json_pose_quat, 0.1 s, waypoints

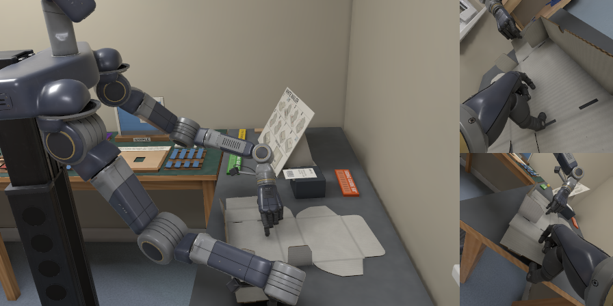R 480 -272 22, 1 22 -98, 6 97 22, 31, tips 16 15 107, 16 78 108, 6 44 74, -9 40 66, -21 39 59. L 523 35 10, 1 -1 -100, 3 100 -1, 40, tips 15 -9 116, 15 -85 118, 6 -43 74, -10 -40 66, -21 -39 60. Base. Camera 353 -1031 749, 6 91 -40, 100 -9 -5
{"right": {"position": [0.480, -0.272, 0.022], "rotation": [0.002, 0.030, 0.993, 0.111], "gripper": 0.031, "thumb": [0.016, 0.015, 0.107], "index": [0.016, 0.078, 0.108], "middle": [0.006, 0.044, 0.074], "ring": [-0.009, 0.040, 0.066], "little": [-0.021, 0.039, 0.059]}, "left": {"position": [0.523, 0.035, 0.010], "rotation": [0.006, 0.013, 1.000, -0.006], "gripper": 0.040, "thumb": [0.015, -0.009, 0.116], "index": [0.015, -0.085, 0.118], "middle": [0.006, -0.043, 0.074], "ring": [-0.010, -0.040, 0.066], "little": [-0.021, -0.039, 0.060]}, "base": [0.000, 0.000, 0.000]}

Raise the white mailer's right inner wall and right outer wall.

{"right": {"position": [0.483, -0.236, 0.054], "rotation": [0.002, 0.029, 0.996, 0.082], "gripper": 0.029, "thumb": [0.016, 0.017, 0.106]}, "left": {"position": [0.521, 0.036, -0.011], "rotation": [0.000, 0.010, 1.000, -0.006], "gripper": 0.025, "thumb": [0.014, -0.019, 0.118], "index": [0.014, -0.086, 0.119], "little": [-0.022, -0.039, 0.060]}, "base": [0.000, 0.000, 0.001]}
